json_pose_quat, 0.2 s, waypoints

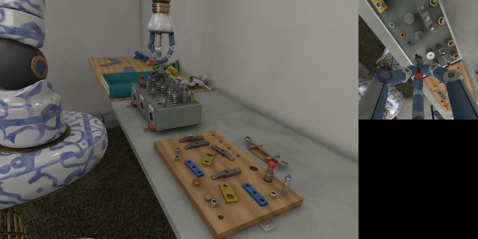R 458 187 222, 0 0 -100, 48 -88 0, 9, tips 0 -11 146, 11 6 146, -12 7 146. Base. Camera 163 -577 354, 41 82 -41, 90 -43 4
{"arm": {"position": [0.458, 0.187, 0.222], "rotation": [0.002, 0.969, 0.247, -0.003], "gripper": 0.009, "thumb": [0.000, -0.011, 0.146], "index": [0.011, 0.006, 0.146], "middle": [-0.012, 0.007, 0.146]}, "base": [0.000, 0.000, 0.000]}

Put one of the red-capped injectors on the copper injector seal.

{"arm": {"position": [0.442, 0.251, 0.175], "rotation": [-0.002, 0.967, 0.255, -0.001], "gripper": 0.000, "thumb": [0.000, 0.001, 0.140], "index": [-0.005, -0.001, 0.137], "middle": [0.003, -0.002, 0.137]}, "base": [0.000, 0.000, 0.001]}
